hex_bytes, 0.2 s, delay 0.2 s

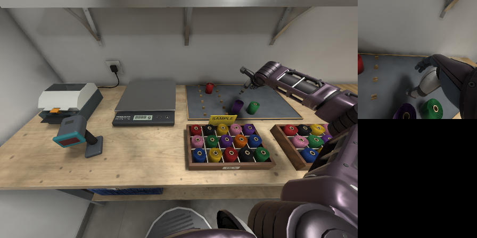R 340 350 542, -18 94 30, 65 -12 75, 54, tips 12 6 105, 20 72 106, 5 73 106, -8 33 55, -18 33 50. Base. Camera 461, 0 73 68, 100 0 0

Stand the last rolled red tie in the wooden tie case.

A397E98CC8187F67F3559800800800800800800800800800800800800800800800800800800
